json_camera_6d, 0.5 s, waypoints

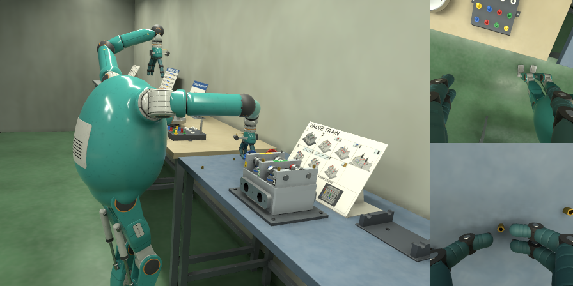R 160 85 1813, -7 97 24, -39 -25 89, 20, tips 0 -19 129, 12 18 131, -12 18 131. L -335 -394 2075, -7 97 24, 59 24 -77, 126, tips 0 75 145, 12 -74 147, -12 -74 147. Base. Camera 1400, 7 -97 -24
{"right": {"position": [0.160, 0.085, 1.813], "rotation": [-0.920, 0.030, -0.390, -0.385, -0.250, 0.888], "gripper": 0.020, "thumb": [0.000, -0.019, 0.129], "index": [0.012, 0.018, 0.131], "middle": [-0.012, 0.018, 0.131]}, "left": {"position": [-0.335, -0.394, 2.075], "rotation": [0.807, -0.088, 0.584, 0.587, 0.236, -0.775], "gripper": 0.126, "thumb": [0.000, 0.075, 0.145], "index": [0.012, -0.074, 0.147], "middle": [-0.012, -0.074, 0.147]}, "base": [0.000, 0.000, 0.000]}

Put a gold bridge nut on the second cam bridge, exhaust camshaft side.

{"right": {"position": [0.154, 0.120, 1.820], "rotation": [-0.917, 0.031, -0.399, -0.393, -0.249, 0.885], "gripper": 0.020, "thumb": [0.000, -0.019, 0.130], "index": [0.012, 0.018, 0.131], "middle": [-0.012, 0.018, 0.131]}, "left": {"position": [-0.335, -0.394, 2.075], "rotation": [0.807, -0.088, 0.584, 0.587, 0.236, -0.775], "gripper": 0.126, "thumb": [0.000, 0.075, 0.145], "index": [0.012, -0.074, 0.147], "middle": [-0.012, -0.074, 0.147]}, "base": [0.000, 0.000, 0.000]}
